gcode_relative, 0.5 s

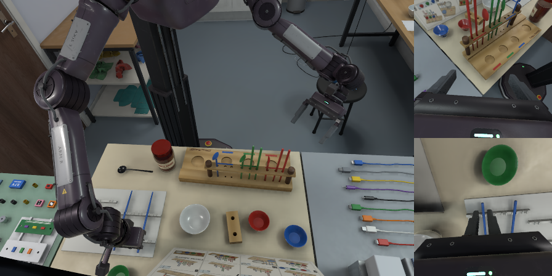R 257 -615 64, -4 6 -100, -87 -49 0, 16. L 542 -8 157, -24 -66 -71, -94 34 0, 110. Base. Camera 623 -640 831, -41 49 -77, 82 57 -9

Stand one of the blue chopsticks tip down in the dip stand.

T1 G91 G1 X-1.7 Y2.1 Z-36.8 A0.0 B-0.2 C-0.4 S16.2
